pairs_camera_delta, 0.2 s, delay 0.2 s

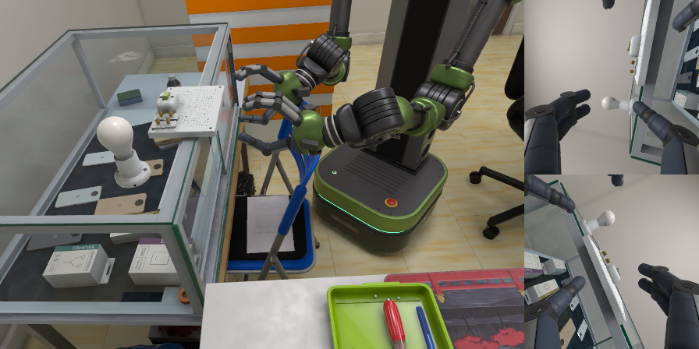R -42 -171 765, -89 22 -39, -5 -92 -40, 74, tips 0 -46 146, 12 45 146, -12 45 147. L -25 -100 652, -98 -19 -4, -17 71 68, 59, tips 0 39 145, 12 -37 147, -12 -37 147. Camera 1303, -6 -72 -69

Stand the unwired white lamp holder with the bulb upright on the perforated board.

R: position x=+9 y=+2 z=-10 rotation rx=-27.2 ry=+27.7 rz=-2.7 grip=+1 thumb thumb_x=+0 thumb_y=+0 thumb_z=+0 index index_x=+0 index_y=+1 index_z=+0 middle middle_x=+0 middle_y=+1 middle_z=+0 | L: position x=+52 y=+26 z=-80 rotation rx=+0.0 ry=+0.0 rz=+0.2 grip=+1 thumb thumb_x=+0 thumb_y=+0 thumb_z=+0 index index_x=+0 index_y=+0 index_z=+0 middle middle_x=+0 middle_y=+0 middle_z=+0
